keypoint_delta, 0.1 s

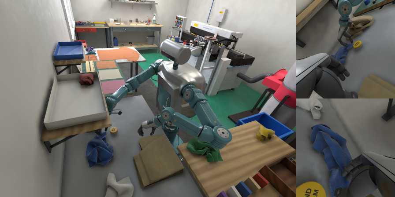R -263 823 673, -2 100 -3, -53 -4 -85, 30, tips 15 24 125, 21 69 126, 4 69 125. L 46 718 590, 1 100 0, 100 -1 -2, 40, tips 15 -19 124, 21 -74 125, 4 -74 125. Base. Camera 860, 4 59 80, 100 -7 0

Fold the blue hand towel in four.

R500512500500500500500500500t500500500i500501499m500500500 L500500500505501500496501500t500500500i500500500m500500500 B500500500
